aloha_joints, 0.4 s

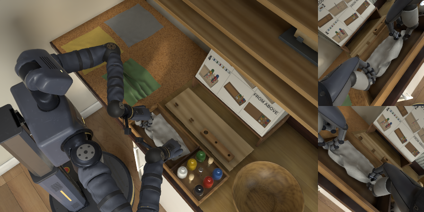R joints 84 92 -100 142 -131 51 -132, 385 -289 36, 3 1 -100, 97 26 3, 1, tips 16 42 122, 23 57 124, 7 58 125, -10 42 58, -22 41 52. L joints 76 1 -93 119 38 -102 98, 367 -112 36, 3 -1 -100, -97 24 -3, 0, tips 16 -41 123, 23 -55 125, 6 -55 124, -10 -42 58, -22 -41 52. Torso joints 700. Base. Camera 67 -691 1332, 27 42 -87, 84 -55 0
[1.335, 0.023, -1.623, 2.083, 0.666, -1.774, 1.718, 0.00, 0.016, -0.041, 0.123, 0.023, -0.055, 0.125, 0.006, -0.055, 0.124, -0.010, -0.042, 0.058, -0.022, -0.041, 0.052, 1.462, 1.610, -1.742, 2.480, -2.283, 0.887, -2.301, 0.01, 0.016, 0.042, 0.122, 0.023, 0.057, 0.124, 0.007, 0.058, 0.125, -0.010, 0.042, 0.058, -0.022, 0.041, 0.052, 0.700, 0.000, 0.000, 0.000]

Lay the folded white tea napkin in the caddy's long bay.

[1.337, 0.026, -1.598, 2.062, 0.735, -1.756, 1.701, 0.19, 0.015, -0.031, 0.125, 0.023, -0.063, 0.126, 0.006, -0.063, 0.125, -0.010, -0.040, 0.064, -0.021, -0.039, 0.059, 1.476, 1.582, -1.722, 2.462, -2.194, 0.944, -2.338, 0.20, 0.015, 0.030, 0.125, 0.023, 0.063, 0.125, 0.007, 0.063, 0.125, -0.010, 0.041, 0.065, -0.021, 0.039, 0.059, 0.700, 0.000, 0.000, 0.000]
